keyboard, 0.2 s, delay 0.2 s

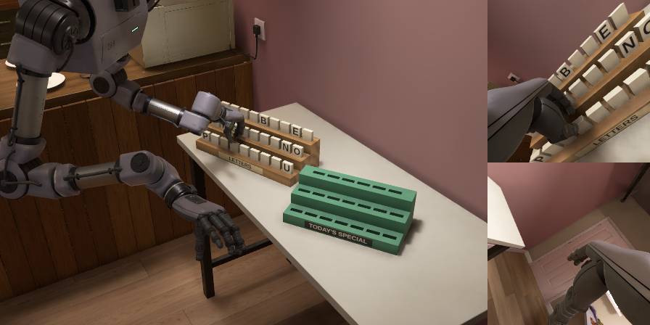R -82 751 877, 23 79 -57, 79 -49 -37, 96, tips 15 -12 123, 26 105 124, 5 106 125, -16 106 122, -40 102 103. L -66 875 1613, -1 98 21, -64 16 -75, 17, tips 15 -31 124, 22 -63 125, 5 -63 125, -11 -40 66, -27 -38 59. Base. Camera 965, -2 52 86, 100 4 0

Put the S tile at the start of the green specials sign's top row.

L> f11
